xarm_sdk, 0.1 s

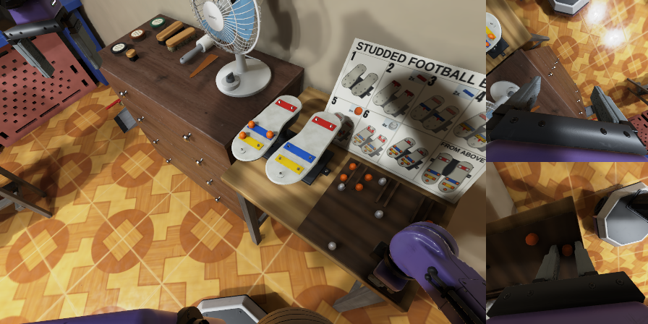R 193 -484 23, 0 0 -100, -62 78 0, 31. L 588 100 417, 0 0 -100, 0 100 0, 94. Base. Camera 111 -238 681, 56 5 -83, -10 -99 -13
right.set_servo_cartesian([192.7, -484.2, 22.8, 180.0, 0.0, -141.7])
right.set_gripper_position(279)
left.set_servo_cartesian([588.1, 100.1, 416.7, -180.0, 0.0, -180.0])
left.set_gripper_position(850)
base.move(0.0, 0.0, 0.0)

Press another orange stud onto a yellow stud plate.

right.set_servo_cartesian([192.7, -484.3, 21.8, 179.9, 0.0, -141.7])
right.set_gripper_position(0)
left.set_servo_cartesian([588.2, 100.2, 416.6, -180.0, 0.0, -180.0])
base.move(-0.1, 0.1, 0.0)
